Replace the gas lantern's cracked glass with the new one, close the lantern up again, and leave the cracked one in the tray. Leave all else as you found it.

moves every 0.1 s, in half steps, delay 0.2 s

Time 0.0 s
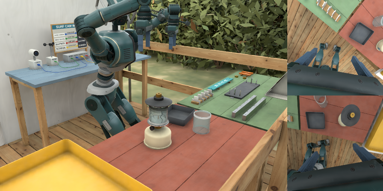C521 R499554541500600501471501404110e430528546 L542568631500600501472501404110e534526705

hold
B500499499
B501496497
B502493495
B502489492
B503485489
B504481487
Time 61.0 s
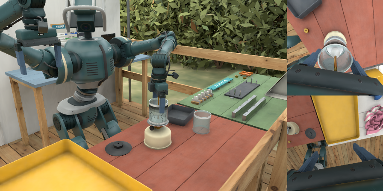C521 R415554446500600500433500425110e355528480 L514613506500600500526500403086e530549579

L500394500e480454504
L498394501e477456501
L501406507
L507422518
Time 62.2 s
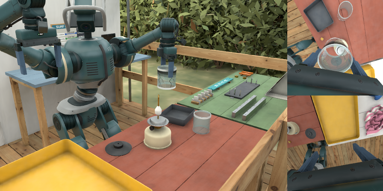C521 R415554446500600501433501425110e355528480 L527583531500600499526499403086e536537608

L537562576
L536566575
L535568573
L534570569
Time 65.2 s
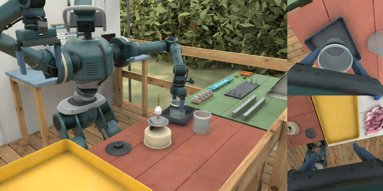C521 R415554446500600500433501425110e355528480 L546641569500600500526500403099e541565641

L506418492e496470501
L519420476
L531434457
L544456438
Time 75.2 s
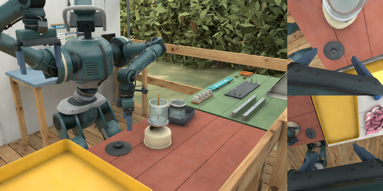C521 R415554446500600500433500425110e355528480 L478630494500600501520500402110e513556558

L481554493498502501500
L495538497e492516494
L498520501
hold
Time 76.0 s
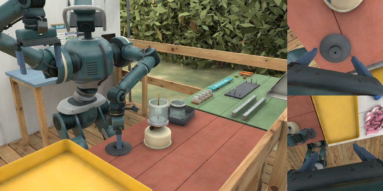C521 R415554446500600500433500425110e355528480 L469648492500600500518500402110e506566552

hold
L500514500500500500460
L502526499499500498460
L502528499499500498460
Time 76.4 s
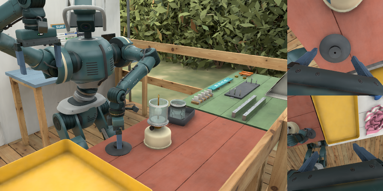C521 R415554446500600500433500425110e355528480 L469649492500600500518500402109e506567552

L500522500500500500460
L498512501500500500467
hold
hold
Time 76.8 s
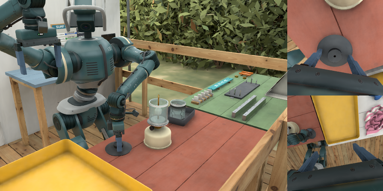C521 R415554446500600500433500425110e355528480 L469653492500600500518500402077e505570551

L500500500
L500500500500500500479
hold
hold
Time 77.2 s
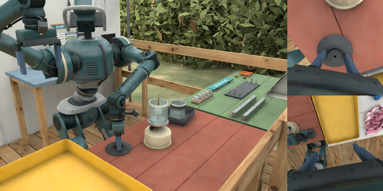C521 R415554446500600500433500425110e355528480 L469654492500600500518500402054e505570551

hold
L500496500
L500478500500500500493
L500452500
L503424500500498500500
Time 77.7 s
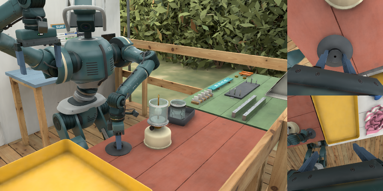C521 R415554446500600500433500425110e355528480 L469653492500600500518500402043e505570551

L507404502e511444512
L511394504501498502500e510440515
L515394505501498502500e510438521
L519396507500496500500e511446522
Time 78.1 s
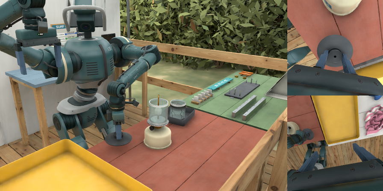C521 R415554446500600500433501425110e355528480 L470635492500600500519500402043e508557554

L526396509e514452525
L536400511502498499500e514452528
L544404514500496500500e516456531
L553410518e520462535
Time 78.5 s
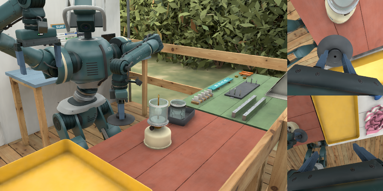C521 R415554446500600500433501425110e355528480 L475612493500600500521499402043e511546560

L562418520501498502500e522466537
L575428522
L583442525502496499500
L592460529
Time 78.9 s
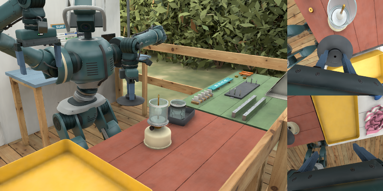C521 R415554446500600500433501425110e355528480 L486594497500600500523500403043e515540566

L594478529500498500500
L582500527500498500500
L562520520
L533530511e515510514
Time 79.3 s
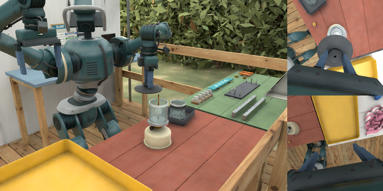C521 R415554446500600500433501425110e355528480 L508585503500600500525500403043e524538578

L511530504e507506508
L500516500
L500504500500498500500
L499500498
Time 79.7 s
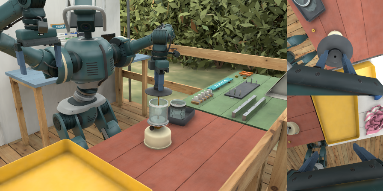C521 R415554446500600500433501425110e355528480 L514591506500600501525500403043e527540580

hold
hold
hold
L500502500
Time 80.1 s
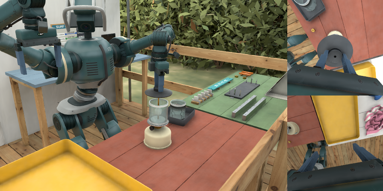C521 R415554446500600500433501425110e355528480 L514591505500600500526500403043e527540579

L503506500
L503508500
L500510500
L500510500
L500510500
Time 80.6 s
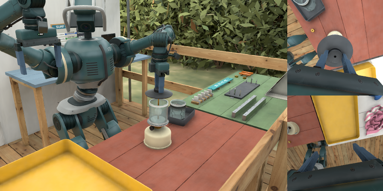C521 R415554446500600500433500425110e355528480 L515593505500600500526500403043e527541579

L500510500
L500508500
L500508500
L500510500
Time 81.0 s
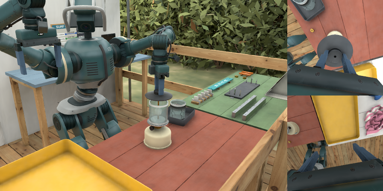C521 R415554446500600500433500425110e355528480 L515595505500600500526500403043e527542579

L500510500
L500510500
L500510500
L500510500
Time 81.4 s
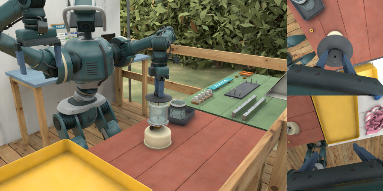C521 R415554446500600500433500425110e355528480 L515597505500600500526500403043e528543579

L500508500
L500508500
L500510500
L500510500
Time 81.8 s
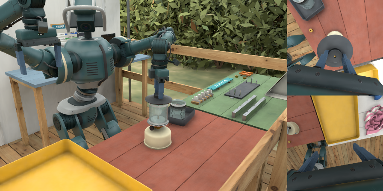C521 R415554446500600500433500425110e355528480 L515599505500600500526500403043e528544579

L500510500
L500510500
L500506500
hold
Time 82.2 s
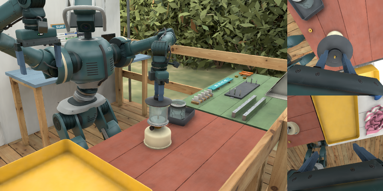C521 R415554446500600500433500425110e355528480 L514602505500600500526500403043e529545579

hold
L500502500500500500513
L500498500
L501480502
L500460506
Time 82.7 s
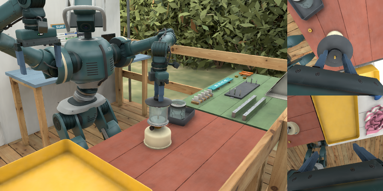C521 R415554446500600500433500425110e355528480 L514602505500600500526500403051e529546579

L497450527
L492448552e510464547
L491464577
L488486596
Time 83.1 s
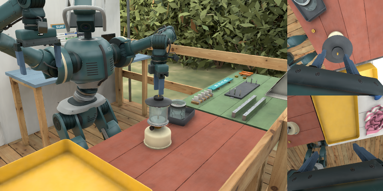C521 R415554446500600500433501425110e355528480 L514593509500600500526500403056e529542582

L488514598
L488538593
L490562583
L492578570e522528555
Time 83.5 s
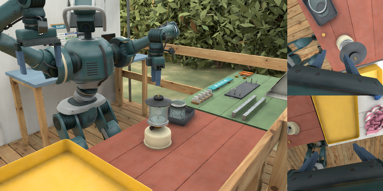C521 R415554447500600500433501425110e355528480 L512592530501600499526499403056e535539599

L493588556e518532542
L494594545e517538528
L495600534e515544514
L497602527e512544505
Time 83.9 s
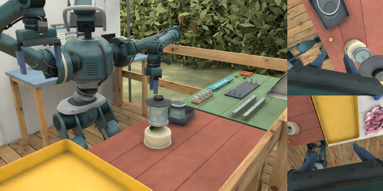C521 R415554446500600500433501425110e355528480 L510610544500600500526500403056e540545612

L499604520
L499602514
L499592508
L498580504
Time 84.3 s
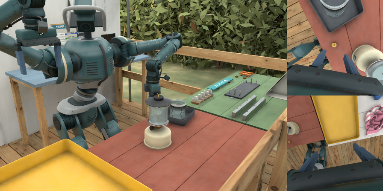C521 R415554446500600500433501425110e355528480 L510633549500600500526500403056e543555614

L500560500
L500540500e499516487
L500520500
hold
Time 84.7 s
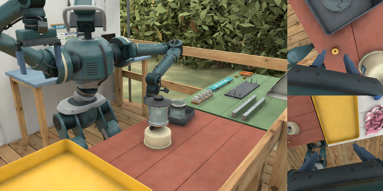C521 R415554446500600500433500425110e355528480 L509649550500600500526500403056e544565611

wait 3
L500500500
hold
hold
L500514500500500500483
L500528500
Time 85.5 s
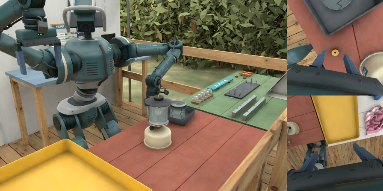C521 R415554446500600500433500425110e355528480 L509650550500600500526500403056e544565610

L500530500
L500524500
L500514500
hold
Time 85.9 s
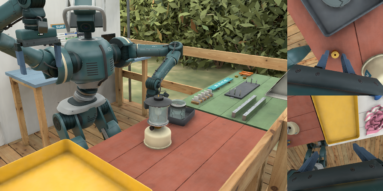C521 R415554446500600500433500425110e355528480 L509655550500600500526500403039e544568609

hold
L500500500500500500480
hold
hold
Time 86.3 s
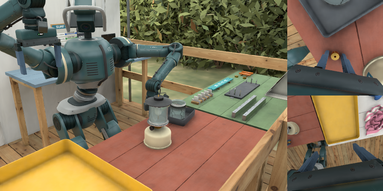C521 R415554446500600500433500425110e355528480 L509657550500600500526500403039e544569609

hold
L500496500
L500476500500498500500
L500450500500494500500
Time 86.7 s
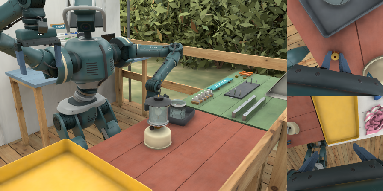C521 R415554446500600500433500425110e355528480 L509657550500600500526500403024e544569609

L500422497500486500500e496456511
L499402493500480500500e495444512
L501392489501478502500e493444514
L502392485501478502500
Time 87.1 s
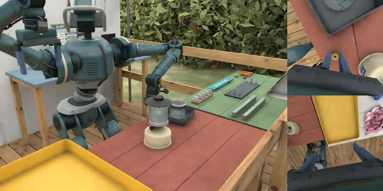C521 R415554446500600500433500425110e355528480 L509647550500600500531500405023e544563611

L503394479500478500500
L502396472502478499500
L504398465502476499500
L504400456500476500500e480450475
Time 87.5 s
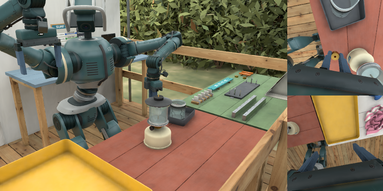C521 R415554446500600500433500425110e355528480 L510623547500600500547500412023e542552613

L506406447500478500500e477452464
L509412437500478500500e475458453
L508422427500478500500e470464441
L510430417500478500500
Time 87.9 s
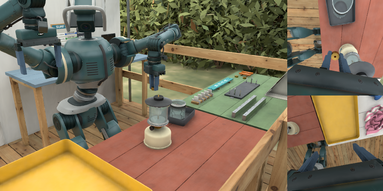C521 R415554447500600500433500425110e355528480 L511600537500600500562500421023e538541607

L512446410500478500500
L512462407499478498500
L511482419499482498500
L507500438499486498500
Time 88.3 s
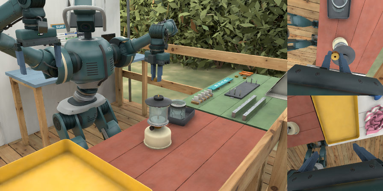C521 R415554446500600500433500425110e355528480 L513585519499600501574501433023e530535592

L505516466
L504524489
L503518500
hold
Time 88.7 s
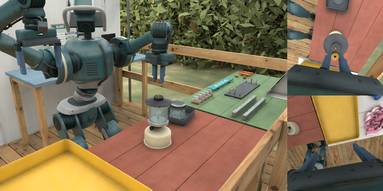C521 R415554446500600500433500425110e355528480 L514584506500600501581501442023e524536579

hold
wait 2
L502500499
hold
hold
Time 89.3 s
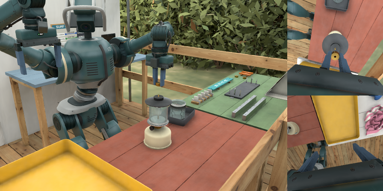C521 R415554446500600500433500425110e355528480 L514586506500600501581500441023e525537580

hold
L500518500
L500536500e507508505
L501544502
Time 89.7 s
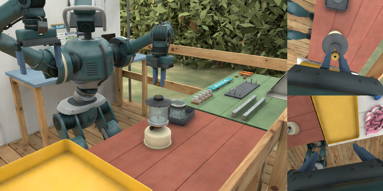C521 R415554446500600500433500425110e355528480 L514587505500600500581500441023e525537579

L500540500
L500530500
L500518500498500501500
L500512500
